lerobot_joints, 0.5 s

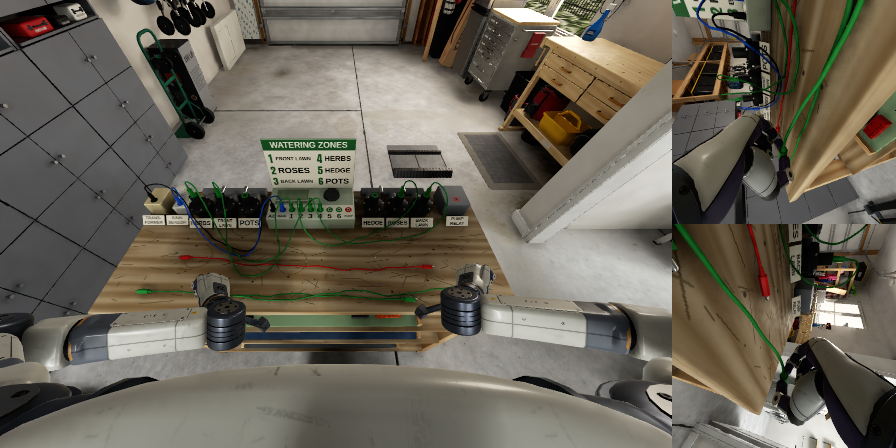R joints 40 66 -94 131 -8 -108 65, 346 -394 930, -6 -77 -63, 100 -9 1, 1, tips 20 36 107, 18 60 108, 7 44 63, -10 42 56, -22 42 51. L joints 32 60 -90 131 -14 -112 62, 329 358 914, -3 77 -64, -100 -4 0, 0, tips 17 -37 106, 18 -61 108, 6 -43 64, -10 -41 57, -22 -40 52. Torso joints 815. Base. Head 0 53. Camera 123 0 1518, 60 0 -80, 0 -100 0
{"right_j1.pos": 39.7, "right_j2.pos": 65.5, "right_j3.pos": -94.0, "right_j4.pos": 130.8, "right_j5.pos": -7.9, "right_j6.pos": -107.8, "right_j7.pos": 64.5, "right_grip.pos": 1, "right_thumb_x.pos": 19.5, "right_thumb_y.pos": 35.7, "right_thumb_z.pos": 106.5, "right_index_x.pos": 18.2, "right_index_y.pos": 59.6, "right_index_z.pos": 107.9, "right_middle_x.pos": 6.7, "right_middle_y.pos": 44.4, "right_middle_z.pos": 62.8, "right_ring_x.pos": -10.2, "right_ring_y.pos": 41.6, "right_ring_z.pos": 56.1, "right_little_x.pos": -21.8, "right_little_y.pos": 41.6, "right_little_z.pos": 50.9, "left_j1.pos": 31.6, "left_j2.pos": 60.0, "left_j3.pos": -90.3, "left_j4.pos": 130.9, "left_j5.pos": -14.0, "left_j6.pos": -111.6, "left_j7.pos": 62.1, "left_grip.pos": 0, "left_thumb_x.pos": 17.4, "left_thumb_y.pos": -37.0, "left_thumb_z.pos": 105.8, "left_index_x.pos": 18.1, "left_index_y.pos": -61.3, "left_index_z.pos": 108.4, "left_middle_x.pos": 6.1, "left_middle_y.pos": -43.3, "left_middle_z.pos": 64.2, "left_ring_x.pos": -9.8, "left_ring_y.pos": -40.6, "left_ring_z.pos": 57.4, "left_little_x.pos": -21.5, "left_little_y.pos": -40.1, "left_little_z.pos": 52.0, "t1.pos": 815.2, "forward.pos": 0.0, "left.pos": 0.0, "turn_left.pos": 0.0, "pan.pos": -0.1, "tilt.pos": 53.0}

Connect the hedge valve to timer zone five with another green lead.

{"right_j1.pos": 48.2, "right_j2.pos": 65.8, "right_j3.pos": -79.3, "right_j4.pos": 137.3, "right_j5.pos": 11.2, "right_j6.pos": -105.2, "right_j7.pos": 69.0, "right_grip.pos": 0, "right_thumb_x.pos": 18.5, "right_thumb_y.pos": 47.7, "right_thumb_z.pos": 98.5, "right_index_x.pos": 21.3, "right_index_y.pos": 45.4, "right_index_z.pos": 100.0, "right_middle_x.pos": 6.7, "right_middle_y.pos": 44.6, "right_middle_z.pos": 61.4, "right_ring_x.pos": -9.9, "right_ring_y.pos": 43.5, "right_ring_z.pos": 55.5, "right_little_x.pos": -21.5, "right_little_y.pos": 41.8, "right_little_z.pos": 50.4, "left_j1.pos": 40.0, "left_j2.pos": 66.3, "left_j3.pos": -80.2, "left_j4.pos": 140.6, "left_j5.pos": 1.6, "left_j6.pos": -108.2, "left_j7.pos": 57.2, "left_grip.pos": 0, "left_thumb_x.pos": 18.9, "left_thumb_y.pos": -49.3, "left_thumb_z.pos": 98.2, "left_index_x.pos": 21.0, "left_index_y.pos": -44.4, "left_index_z.pos": 99.7, "left_middle_x.pos": 6.3, "left_middle_y.pos": -45.6, "left_middle_z.pos": 61.5, "left_ring_x.pos": -9.7, "left_ring_y.pos": -43.0, "left_ring_z.pos": 54.9, "left_little_x.pos": -21.5, "left_little_y.pos": -41.1, "left_little_z.pos": 50.0, "t1.pos": 814.1, "forward.pos": 0.0, "left.pos": 0.1, "turn_left.pos": 0.0, "pan.pos": 0.0, "tilt.pos": 53.0}
